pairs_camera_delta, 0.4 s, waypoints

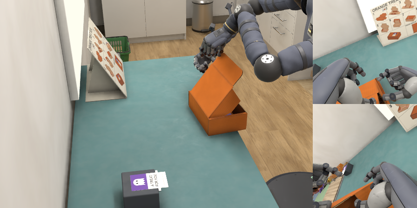R 216 -162 1814, 16 56 -82, -96 30 2, 29, tips 15 16 125, 15 77 125, 6 43 74, -10 40 66, -21 39 60. L 225 -203 1749, -2 72 70, 97 -16 20, 37, tips 15 -11 124, 15 -83 126, 7 -43 74, -10 -40 66, -22 -39 59. Base. Camera 952, -4 -87 -50

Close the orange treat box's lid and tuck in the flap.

R: position x=-1 y=-1 z=-1 rotation rx=+0.0 ry=-0.3 rz=-0.9 grip=+1 thumb thumb_x=+0 thumb_y=+0 thumb_z=+0 middle middle_x=+0 middle_y=+0 middle_z=+0 ring ring_x=+0 ring_y=+0 ring_z=+0 little little_x=+0 little_y=+0 little_z=+0 | L: position x=+0 y=+0 z=+0 grip=+1 thumb thumb_x=+0 thumb_y=+1 thumb_z=-1 index index_x=+0 index_y=-1 index_z=+0 middle middle_x=+0 middle_y=+0 middle_z=+0 ring ring_x=+0 ring_y=+0 ring_z=+0 little little_x=+0 little_y=+0 little_z=+0 | base forward=+0 left=+0 turn_left=+0.0
